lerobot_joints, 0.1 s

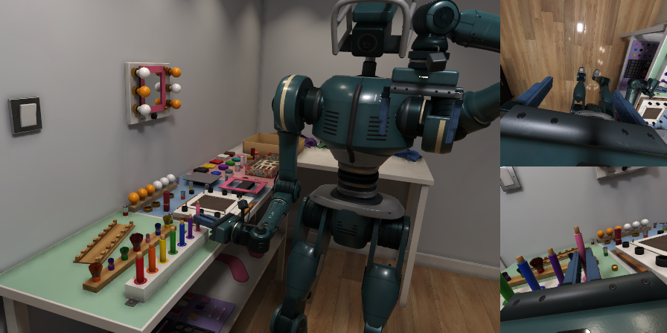R joints -12 1 -8 95 -96 -97 97, 301 -394 83, 3 -100 9, -100 -3 0, 10. L joints 133 43 -102 106 -55 98 -117, 379 173 438, 0 0 -100, 0 -100 0, 110. Torso joints 456. Base. Camera 1166 226 556, -85 -45 -27, -48 88 5
{"right_j1.pos": -12.4, "right_j2.pos": 0.8, "right_j3.pos": -8.2, "right_j4.pos": 94.6, "right_j5.pos": -95.6, "right_j6.pos": -97.2, "right_j7.pos": 97.3, "right_grip.pos": 9, "left_j1.pos": 133.0, "left_j2.pos": 43.2, "left_j3.pos": -102.4, "left_j4.pos": 106.5, "left_j5.pos": -55.4, "left_j6.pos": 98.3, "left_j7.pos": -117.5, "left_grip.pos": 100, "t1.pos": 456.0, "forward.pos": 0.0, "left.pos": 0.0, "turn_left.pos": 0.0}

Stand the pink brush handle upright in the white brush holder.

{"right_j1.pos": -12.3, "right_j2.pos": 0.7, "right_j3.pos": -8.2, "right_j4.pos": 93.7, "right_j5.pos": -95.4, "right_j6.pos": -97.2, "right_j7.pos": 98.0, "right_grip.pos": 0, "left_j1.pos": 133.0, "left_j2.pos": 43.2, "left_j3.pos": -102.4, "left_j4.pos": 106.5, "left_j5.pos": -55.4, "left_j6.pos": 98.3, "left_j7.pos": -117.5, "left_grip.pos": 100, "t1.pos": 456.0, "forward.pos": 0.2, "left.pos": 0.0, "turn_left.pos": 0.0}
